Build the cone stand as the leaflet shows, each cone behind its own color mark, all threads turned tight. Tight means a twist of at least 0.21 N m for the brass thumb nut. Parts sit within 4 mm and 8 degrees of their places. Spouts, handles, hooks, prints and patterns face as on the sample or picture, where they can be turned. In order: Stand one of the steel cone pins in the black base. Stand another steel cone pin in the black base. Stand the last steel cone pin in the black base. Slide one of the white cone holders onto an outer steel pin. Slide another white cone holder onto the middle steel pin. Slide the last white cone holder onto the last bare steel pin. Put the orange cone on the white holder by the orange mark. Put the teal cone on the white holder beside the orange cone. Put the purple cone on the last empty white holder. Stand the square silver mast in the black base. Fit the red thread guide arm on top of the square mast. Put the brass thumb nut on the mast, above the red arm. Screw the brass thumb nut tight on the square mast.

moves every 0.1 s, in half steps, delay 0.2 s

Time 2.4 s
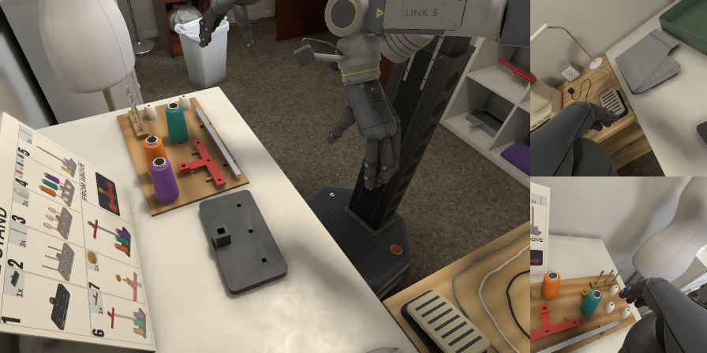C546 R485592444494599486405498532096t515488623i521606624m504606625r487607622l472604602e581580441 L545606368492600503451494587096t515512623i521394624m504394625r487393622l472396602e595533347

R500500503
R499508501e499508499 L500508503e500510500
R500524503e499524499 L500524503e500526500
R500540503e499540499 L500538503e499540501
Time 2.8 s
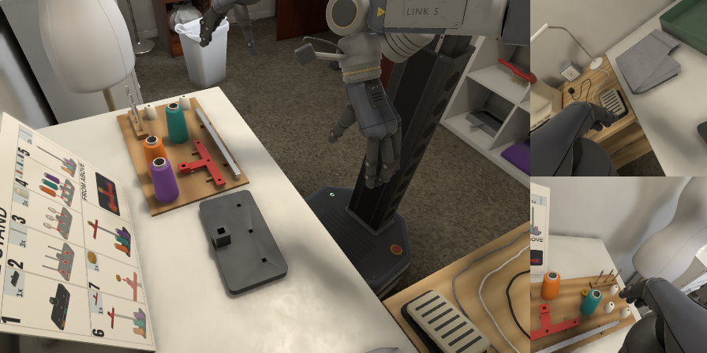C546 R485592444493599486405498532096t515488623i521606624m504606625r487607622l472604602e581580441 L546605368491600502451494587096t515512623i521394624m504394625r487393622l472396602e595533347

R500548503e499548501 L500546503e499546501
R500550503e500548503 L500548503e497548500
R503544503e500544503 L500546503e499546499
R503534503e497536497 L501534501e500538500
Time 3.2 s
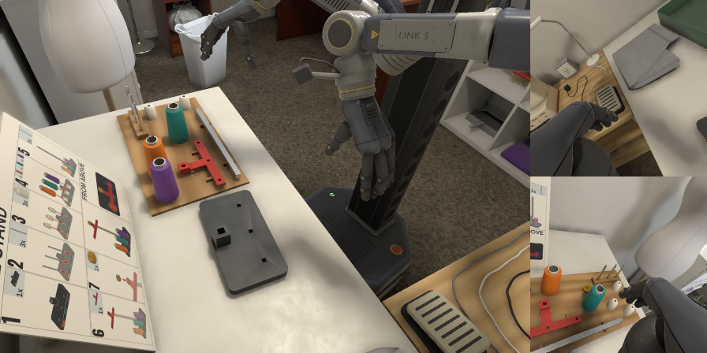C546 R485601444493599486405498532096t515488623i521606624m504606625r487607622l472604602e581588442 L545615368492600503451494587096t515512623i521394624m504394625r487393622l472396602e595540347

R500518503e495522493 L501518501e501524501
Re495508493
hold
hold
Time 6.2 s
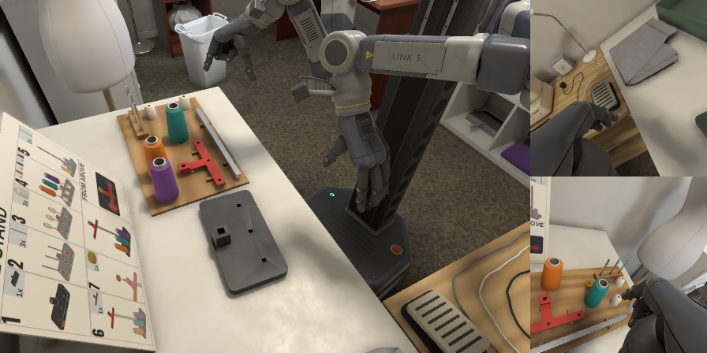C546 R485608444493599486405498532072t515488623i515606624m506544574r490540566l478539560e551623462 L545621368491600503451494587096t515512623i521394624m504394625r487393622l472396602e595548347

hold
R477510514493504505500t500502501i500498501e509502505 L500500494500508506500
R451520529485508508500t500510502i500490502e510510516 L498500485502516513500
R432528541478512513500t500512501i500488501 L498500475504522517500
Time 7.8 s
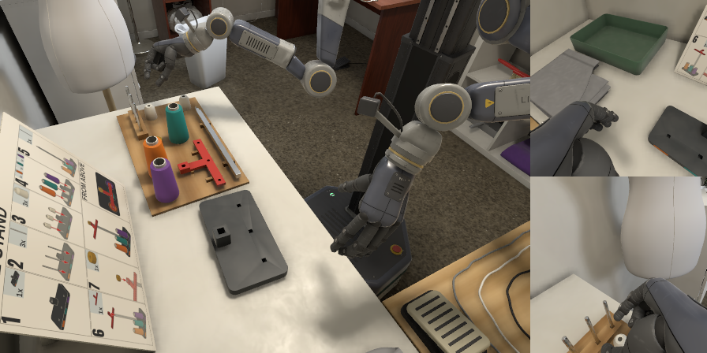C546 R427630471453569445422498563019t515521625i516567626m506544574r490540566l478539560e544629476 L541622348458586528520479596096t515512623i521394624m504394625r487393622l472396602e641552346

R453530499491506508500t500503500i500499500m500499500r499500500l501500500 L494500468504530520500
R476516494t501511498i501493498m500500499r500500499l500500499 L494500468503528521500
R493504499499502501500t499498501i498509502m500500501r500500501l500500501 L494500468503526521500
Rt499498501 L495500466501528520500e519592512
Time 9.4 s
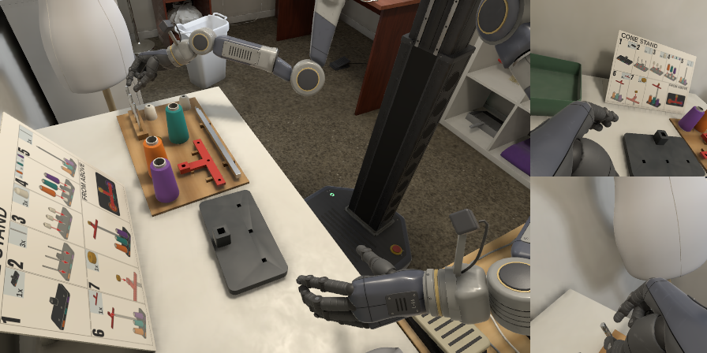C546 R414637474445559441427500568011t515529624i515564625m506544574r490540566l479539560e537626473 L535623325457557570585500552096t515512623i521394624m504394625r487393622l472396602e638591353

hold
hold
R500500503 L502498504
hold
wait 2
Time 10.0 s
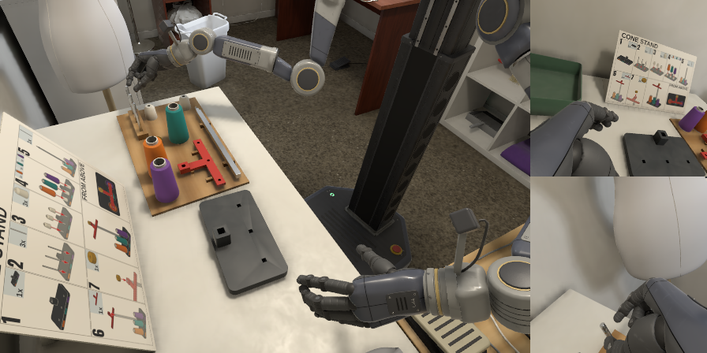C546 R414637474445559441427500568011t515529624i515564625m506544574r490540566l479539560e537626473 L535623325457557570585500553096t515512623i521394624m504394625r487393622l472396602e639591353

R496504496 L500498503
R490510491
R487512488
R487512488
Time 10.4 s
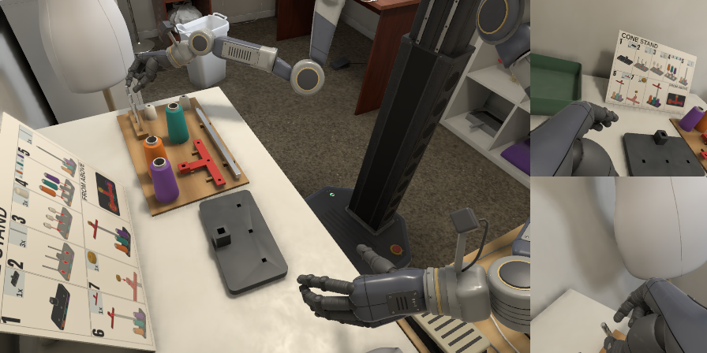C546 R413638473445559441427500568011t515529624i515564625m506544574r490540566l479539560e536626473 L535623325457557570585500553096t515512623i521394624m504394625r487393622l472396602e639591353

hold
hold
hold
R501500501t500506500i500496500
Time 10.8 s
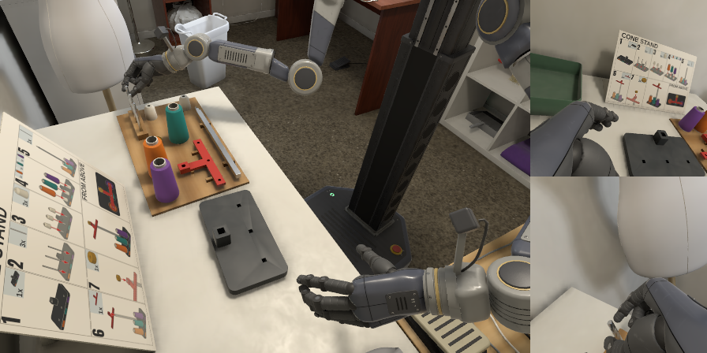C546 R411640471445559441427500568011t515529624i515564625m506544574r490540566l479539560e535625471 L535623325457557570585500553096t515512623i521394624m504394625r487393622l472396602e639591353

hold
Rt500505500i501496500
Rt500505500i501496500
Rt500504500i500496500
Rt500505500i500496500
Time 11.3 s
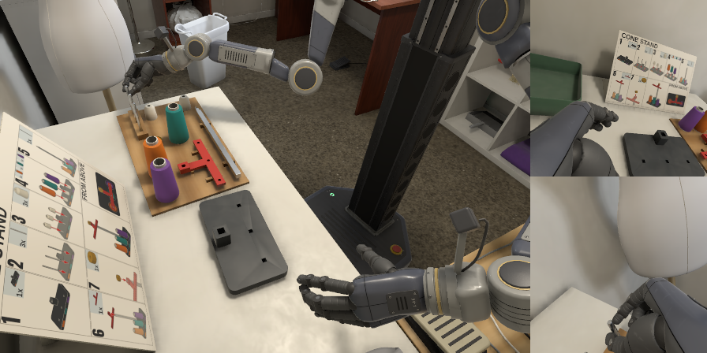C546 R411640471445559441427500568004t515534624i515561625m506543574r490540566l479539560e535625471 L535623325457557570585500553096t515512623i521394624m504394625r487393622l472396602e639591353

Rt500505500i500495500
Rt500503499i500497499
Rt501508497i502492497m500500498r500500498l500500498
Rt501512495i502488495m500500497r500500497l501500497
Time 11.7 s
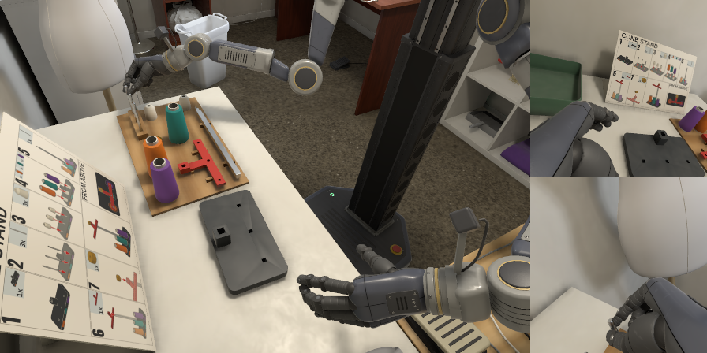C546 R411640471445559441427500568000t515538625i516558626m506543574r490540566l479539560e535625471 L535623325457557570585500553096t515512623i521394624m504394625r487393622l472396602e639591353

R500494503t501512495m500500497r500500497
R500484503t501513495i502487495m500500497r500500497l501501497
R500482503m500500497r500500497
Rm500500497r500500497l500500498
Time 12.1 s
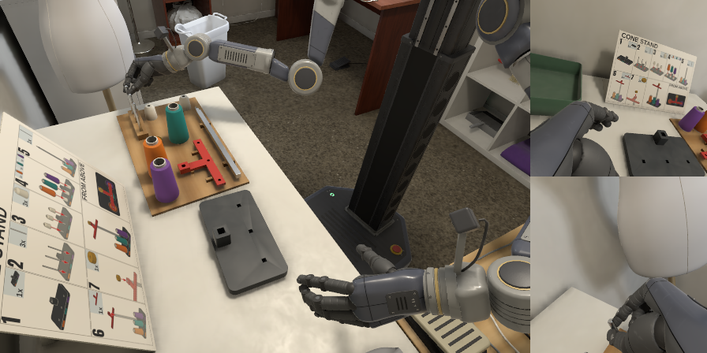C546 R411639471445559441427500568000t515539624i516556625m506544572r490540563l479539557e535625471 L535623325457557570585500553096t515512623i521394624m504394625r487393622l472396602e639591353

Rm500500497r500500497l500500498
hold
Rm500500497r500501497l500501498
R501486501
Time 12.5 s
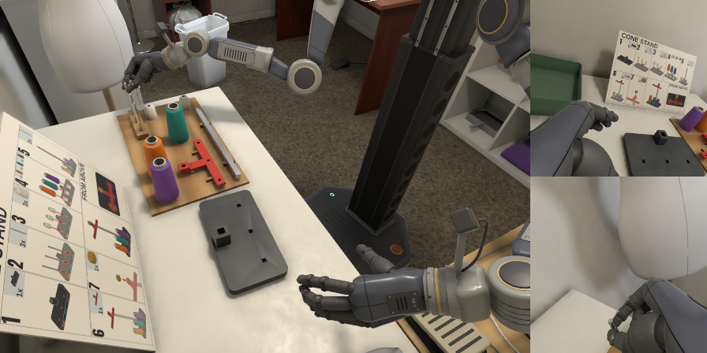C546 R411637471445559441427500568000t515539624i516556625m506544568r490540559l479540554e534625471 L535623325457557570585500553096t515512623i521394624m504394625r487393622l472396602e639591353

R501464501m500500497l500501498
R501438501
R503414500t502513496m500501498r499501499l500501499
R511402491499496499500
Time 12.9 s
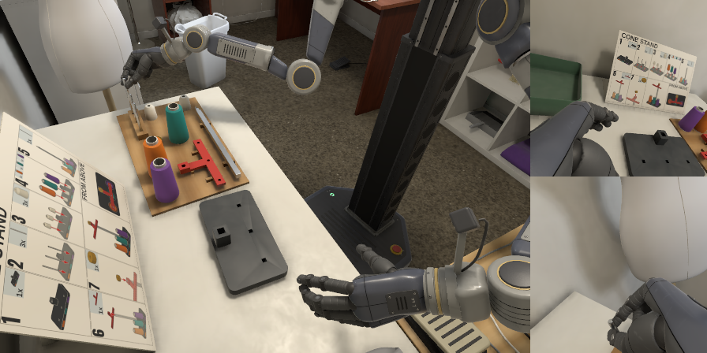C546 R411632471445559441427500568000t514539624i516556625m506544564r490541557l478541552e533624470 L535623325457557570585500553096t515512623i521394624m504394625r487393622l472396602e639591353

R521404479499492499500
R534420461500488500500r500502499
R549444442501484501500
R558470428500482500500
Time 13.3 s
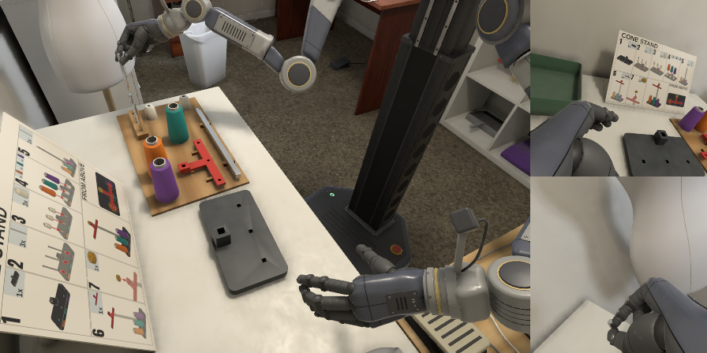C546 R414612467448559439424500565000t514539624i516556625m506545563r490542556l478542551e529620465 L535623325457557570585500553096t515512623i521394624m504394625r487393622l472396602e639591353

R563494422500480500500
R566508422500478500500
R565514424500478500500
R565514424500478500500
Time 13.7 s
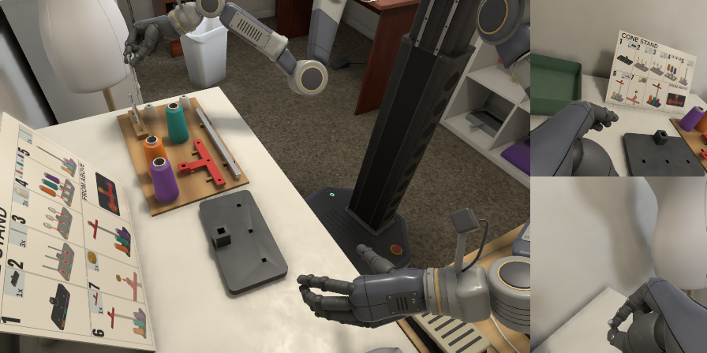C546 R427607450456560433416500554000t514539624i516556625m506545563r490543556l478542551e535621463 L535623325457557570585500553096t515512623i521394624m504394625r487393622l472396602e639591353

R563514422500478500500
R563512422500480500500
R563514422500480500500e535510515
R565514424499478499500t503513496e532508515
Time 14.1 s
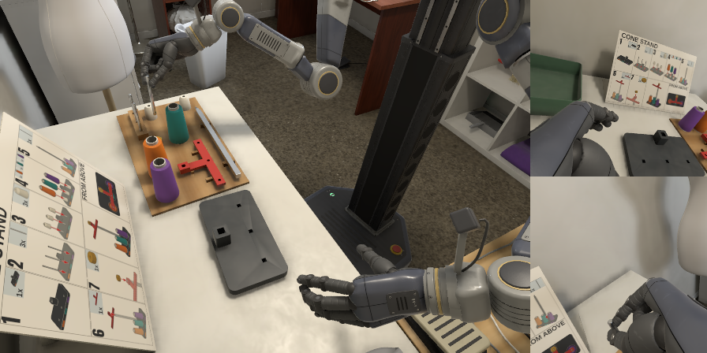C546 R442610433467560427408499540000t514539624i516556625m506545563r490543556l478542551e545626468 L535623325457557570585500553096t515512623i521394624m504394625r487393622l472396602e639591353

R565512424499478499500e526506515
R563512422500478500500e521506513
R563514422500480500500e519504509
R563512422499480501500
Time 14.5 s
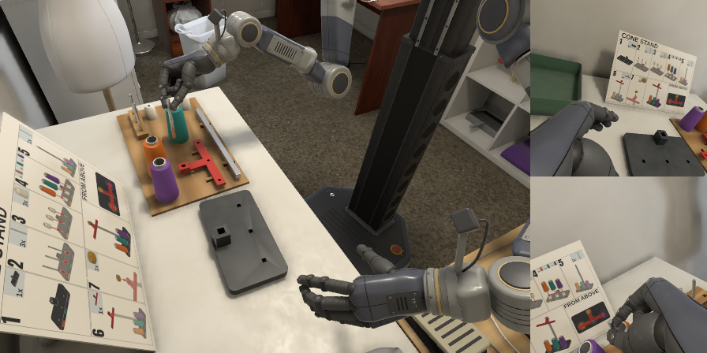C546 R456613415480560422403500525000t515539624i516556625m506545563r490543556l478542551e552628472 L535623325457557570585500553096t515512623i521394624m504394625r487393622l472396602e639591353

R563512422500478500500
R563512422500478500500
R563512422500480500500
R563514422500480500500
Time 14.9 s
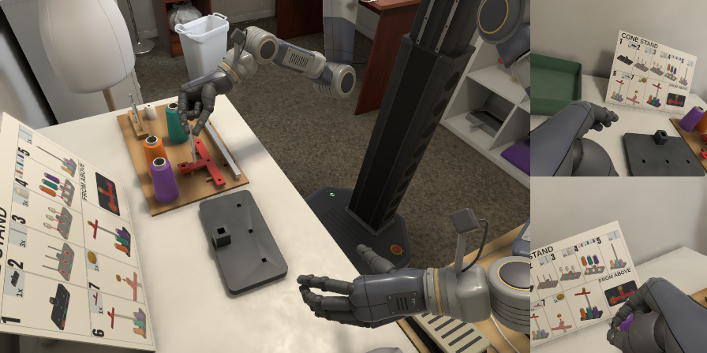C546 R471616397492560420400499510000t515539624i516556625m506545563r490543556l478542551e556629474 L535623325457557570585500553096t515512623i521394624m504394625r487393622l472396602e639591353

R563512422500478500500
R563512422500478500500
R565512424499480501500
R565512424499480501500
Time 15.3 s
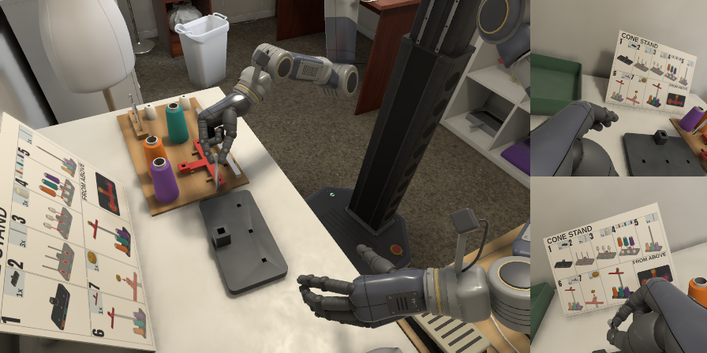C546 R485620379505560420400499494000t515539624i516556625m506545563r490543556l478542551e558628472 L535623325457557570585500553096t515512623i521394624m504394625r487393622l472396602e639591353

R563514422500480500500e509486468
R562520424499480499500e509484468
R559532427499480499500
R546542445500484500500
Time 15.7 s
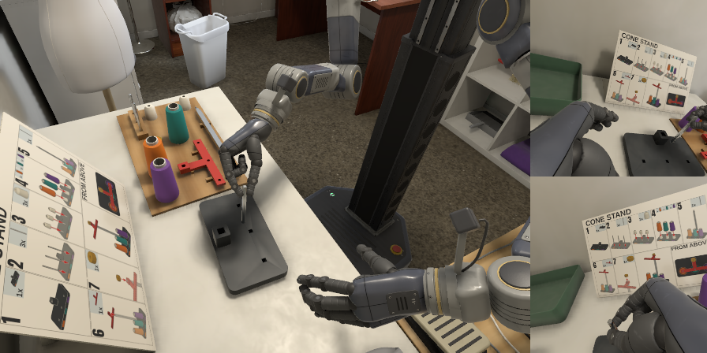C546 R498623364515560422402498480000t515539624i516556625m506545563r490543556l478542551e559626467 L535623325457557570585500553096t515512623i521394624m504394625r487393622l472396602e639591353

R526548470500492500500
R511540491500496500500
R503518500
hold
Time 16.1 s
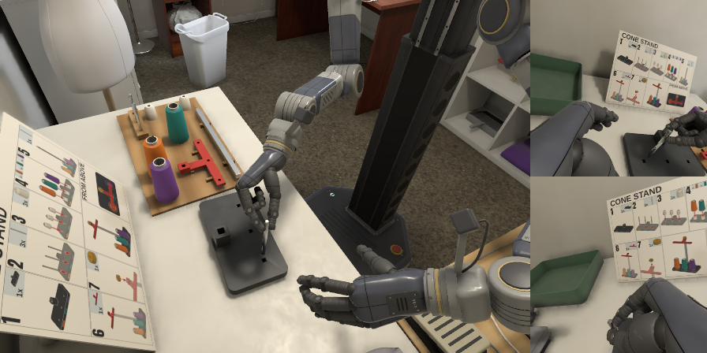C546 R509633351524560424405499469000t515539624i516556625m506545563r490543556l478542551e560624464 L535623325457557570585500553096t515512623i521394624m504394625r487393622l472396602e639591353

hold
hold
hold
hold
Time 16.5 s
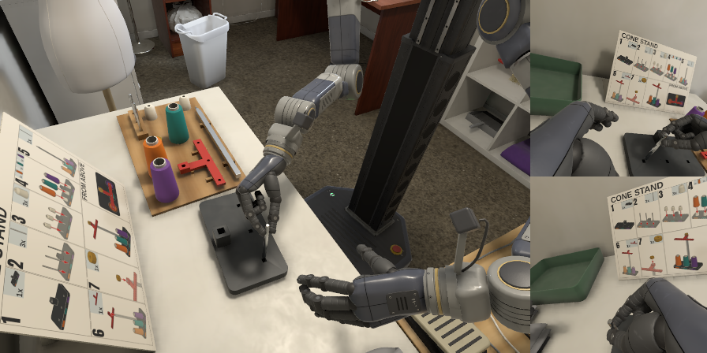C546 R509634350525560424405499469000t515539624i516556625m506545563r490543556l478542551e560624464 L535623325457557570585500553096t515512623i521394624m504394625r487393622l472396602e639591353

R499496504
hold
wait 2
R500502503500500497500
R499506501500500494500t504513495i502488496
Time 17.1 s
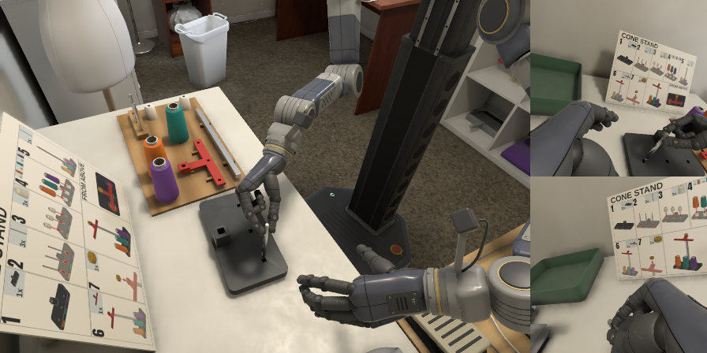C546 R508634351524560424405499469000t515539624i516556625m506545563r490543556l478542551e560624464 L535623325457557570585500553096t515512623i521394624m504394625r487393622l472396602e639591353

R497510500
R499512501
R500510503
R502510504t502512496i502487495
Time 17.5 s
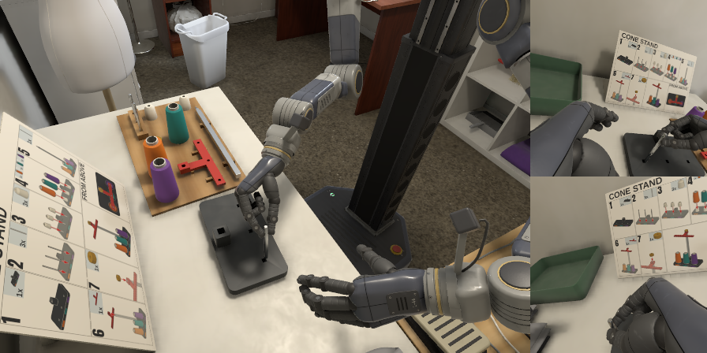C546 R508635350526560424405501469000t516539624i516557626m506545563r490543556l478542551e559624464 L535623325457557570585500553096t515512623i521394624m504394625r487393622l472396602e639591353

R502506504
hold
hold
R500492503
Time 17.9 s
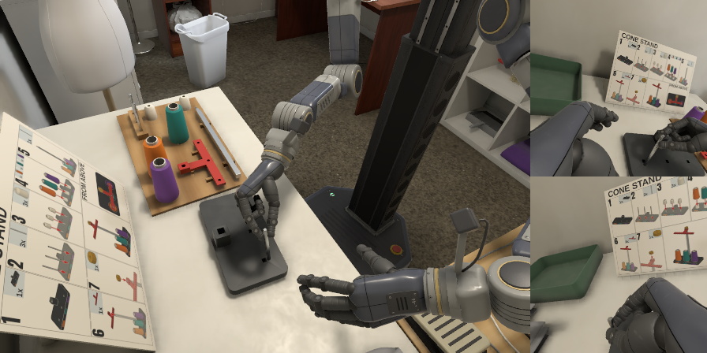C546 R508637350526559424405501469000t517539624i516557625m506545563r490543556l478542551e559624464 L535623325457557570585500553096t515512623i521394624m504394625r487393622l472396602e639591353

R500482503t500512495
R500482503
hold
hold
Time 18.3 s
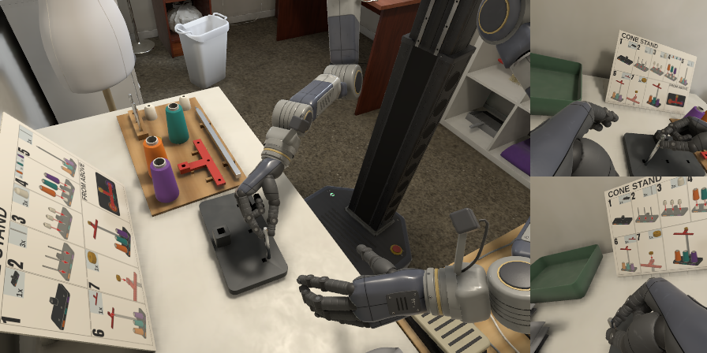C546 R508637350526560424405501469000t517539624i516556625m506545563r490543556l478542551e559624464 L535623325457557570585500553096t515512623i521394624m504394625r487393622l472396602e639591353

hold
R501500501493500499500
R503500500489500501500
R501504501492500501500
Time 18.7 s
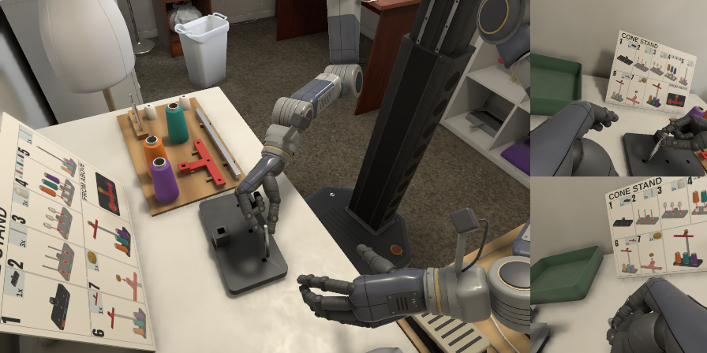C546 R508635350526560424405501469000t516539624i516556625m506545563r490543556l478542551e559624464 L535623325457557570585500553096t515512623i521394624m504394625r487393622l472396602e639591353

R501504501494500500500
hold
hold
hold
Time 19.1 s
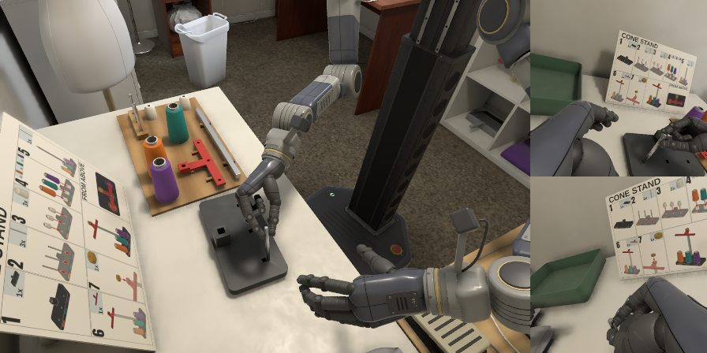C546 R508636350526555421405499469000t516539624i516556625m506545563r490543556l478542551e559625466 L535623325457557570585500553096t515512623i521394624m504394625r487393622l472396602e639591353

R501504501
R501508501
R501508501
R500508503
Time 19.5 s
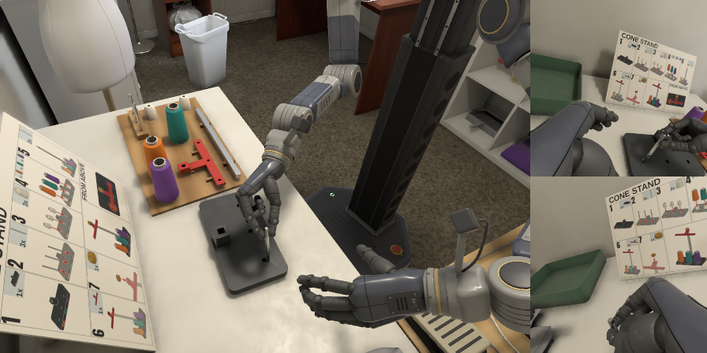C546 R509636350526555420405499469000t516539624i516556625m506545563r490543556l478542551e559625466 L535623325457557570585500553096t515512623i521394624m504394625r487393622l472396602e639591353

hold
hold
hold
R500494503
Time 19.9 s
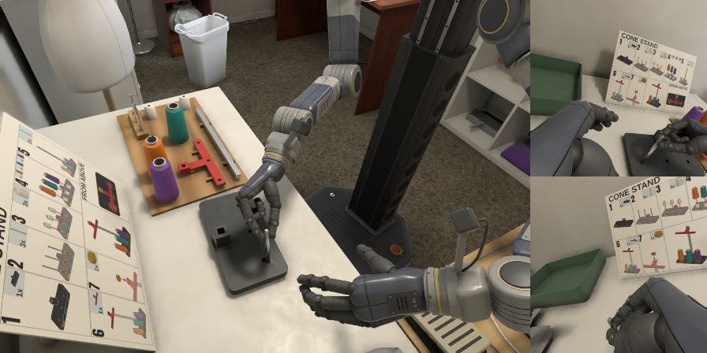C546 R509637350526554420405499469000t516539624i516556625m506545563r490543556l478542551e559625466 L535623325457557570585500553096t515512623i521394624m504394625r487393622l472396602e639591353

R502484504
hold
R501492501
hold
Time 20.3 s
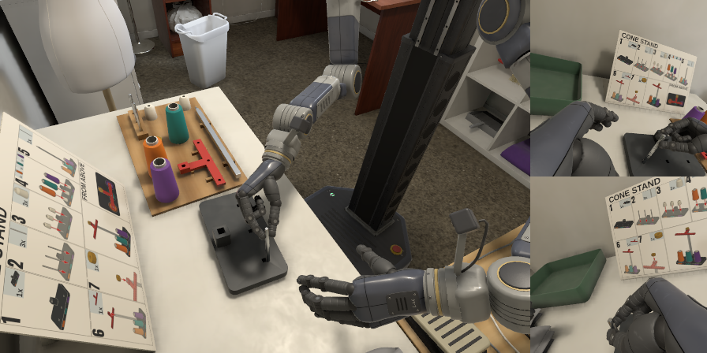C546 R509636350526555420405499469000t516539624i516556625m506545563r490543556l478542551e559625466 L535623325457557570585500553096t515512623i521394624m504394625r487393622l472396602e639591353

hold
R499496504495500493500
R499496504491500489500
R499500504492500491500
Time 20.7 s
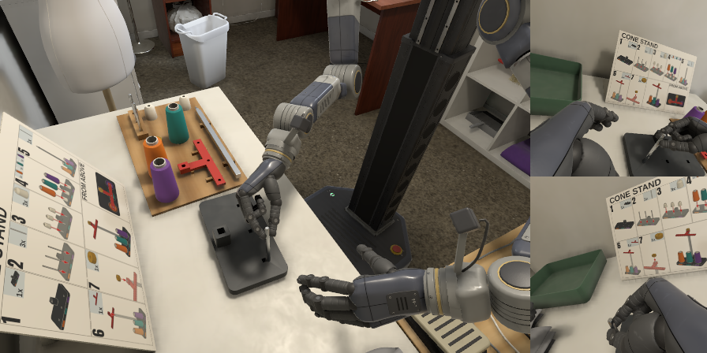C546 R509635350526554420405500469000t516539624i516556625m506545563r490543556l478542551e559625466 L535623325457557570585500553096t515512623i521394624m504394625r487393622l472396602e639591353

R499504504495500493500
hold
R500500503
hold
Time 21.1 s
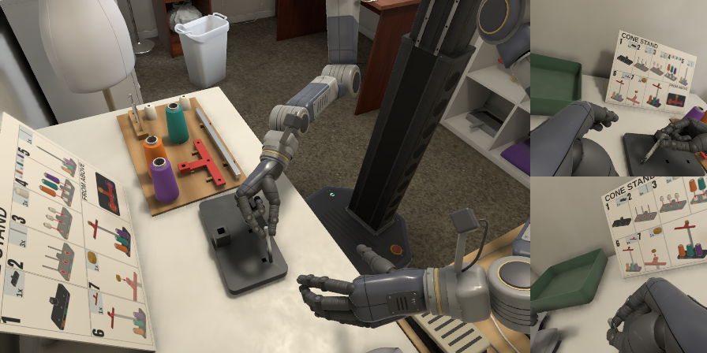C546 R509636350530549418405504469000t516539624i516556625m506545563r490543556l478542551e559626467 L535623325457557570585500553096t515512623i521394624m504394625r487393622l472396602e639591353

hold
R501498501494500492500t501512496i502487495
R503498503491500486500
R502502504492500488500
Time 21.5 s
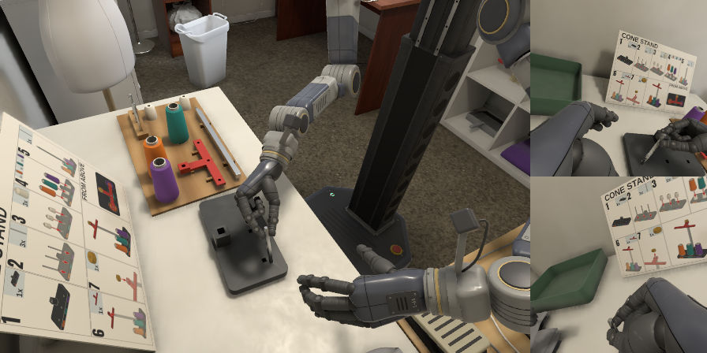C546 R509636350530548418405505468000t516539624i516556625m506545563r490543556l478542551e558626467 L535623325457557570585500553096t515512623i521394624m504394625r487393622l472396602e639591353

R500504503494500492500
hold
hold
hold
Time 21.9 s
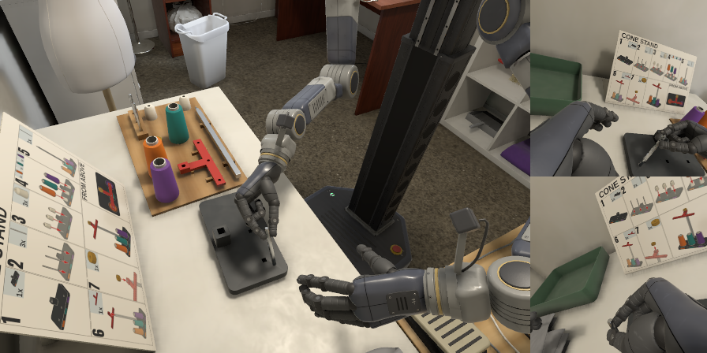C546 R509636350534541415406511468000t515539624i516556625m506545563r490543556l478542551e558626468 L535623325457557570585500553096t515512623i521394624m504394625r487393622l472396602e639591353

R502494504498500496500
R502492504497500492500
R499498504
R497504503
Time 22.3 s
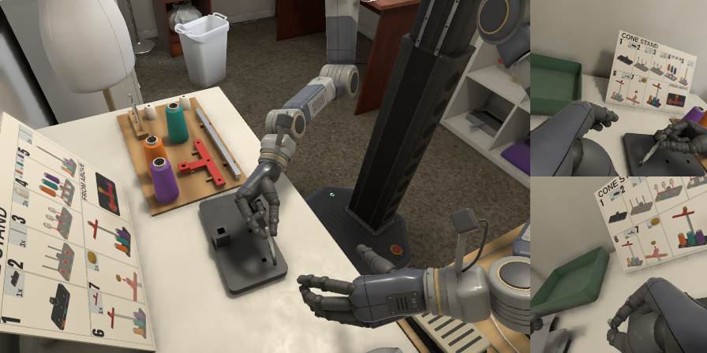C546 R509636350534539415406513468000t515539624i516556625m506545563r490543556l478542551e558626468 L535623325457557570585500553096t515512623i521394624m504394625r487393622l472396602e639591353

hold
hold
R503498503
hold
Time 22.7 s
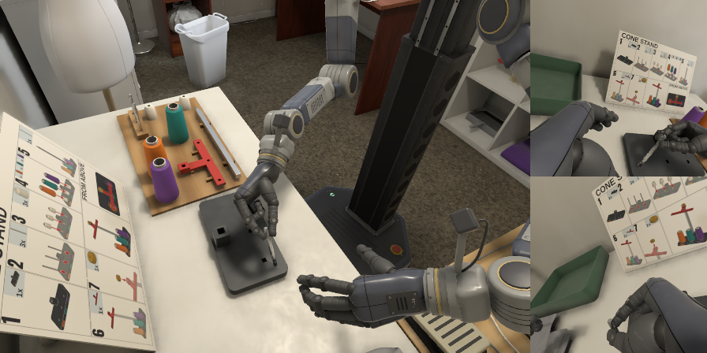C546 R509636350535538415406514468000t515539624i516556625m506545563r490543556l478542551e557626468 L535623325457557570585500553096t515512623i521394624m504394625r487393622l472396602e639591353

hold
R502502504
R503504503
R503506503
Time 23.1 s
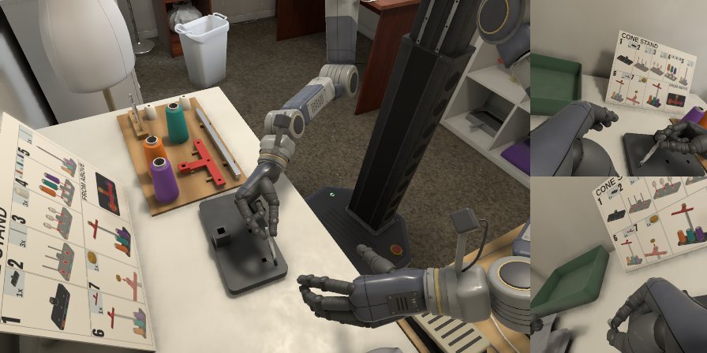C546 R509636350535538415406514468000t515539624i516556625m506545563r490543556l478542551e557626468 L535623325457557570585500553096t515512623i521394624m504394625r487393622l472396602e639591353

R501506501
R500504503
hold
hold
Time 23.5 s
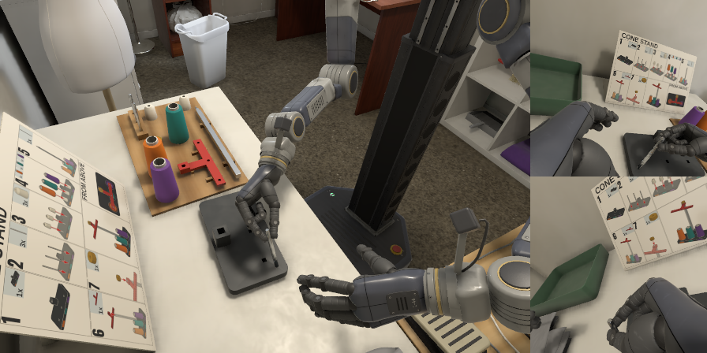C546 R509638350535538415406514468000t515539624i516556625m506545563r490543556l478542551e557626469 L535623325457557570585500553096t515512623i521394624m504394625r487393622l472396602e639591353

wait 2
R500508503499500499500t502514495i503485494
R500518503t502516494i503483493
R500524503501500499500t501517494
R503528503
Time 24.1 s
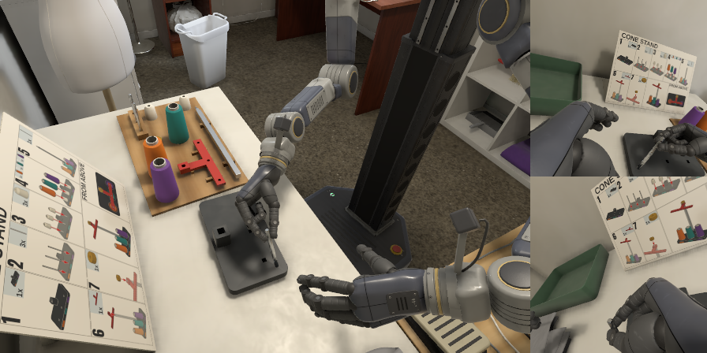C546 R509638350535538414406514468000t516538624i516556625m506545563r490543556l478542551e557627469 L535623325457557570585500553096t515512623i521394624m504394625r487393622l472396602e639591353

R504526501t497516494i503483493
hold
hold
hold
